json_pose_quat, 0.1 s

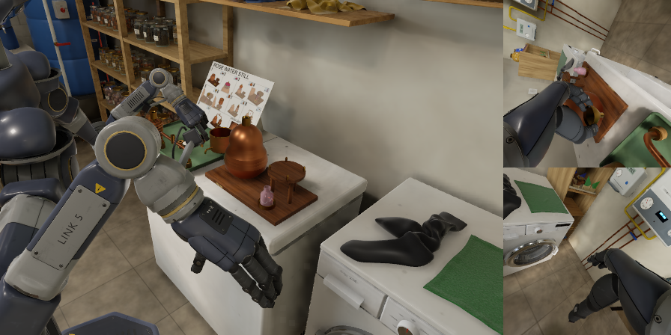R 312 -528 316, 5 1 -100, 71 -70 3, 96, tips 15 -12 123, 21 106 124, 4 106 125, -13 107 122, -28 104 102. L 524 211 155, 45 4 -89, -9 100 0, 33, tips 15 -21 124, 24 -69 125, 5 -68 125, -10 -43 56, -22 -41 51. Base. Camera 169 -837 712, 40 75 -53, 89 -46 2
{"right": {"position": [0.312, -0.528, 0.316], "rotation": [0.006, 0.922, 0.386, 0.022], "gripper": 0.096, "thumb": [0.015, -0.012, 0.123], "index": [0.021, 0.106, 0.124], "middle": [0.004, 0.106, 0.125], "ring": [-0.013, 0.107, 0.122], "little": [-0.028, 0.104, 0.102]}, "left": {"position": [0.524, 0.211, 0.155], "rotation": [0.233, -0.044, 0.971, 0.009], "gripper": 0.033, "thumb": [0.015, -0.021, 0.124], "index": [0.024, -0.069, 0.125], "middle": [0.005, -0.068, 0.125], "ring": [-0.010, -0.043, 0.056], "little": [-0.022, -0.041, 0.051]}, "base": [0.000, 0.000, 0.000]}

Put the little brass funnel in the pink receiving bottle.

{"left": {"position": [0.535, 0.161, 0.161], "rotation": [0.235, -0.044, 0.971, 0.008], "gripper": 0.018, "thumb": [0.017, -0.052, 0.114], "index": [0.021, -0.051, 0.120], "middle": [0.005, -0.054, 0.119], "little": [-0.021, -0.041, 0.051]}}
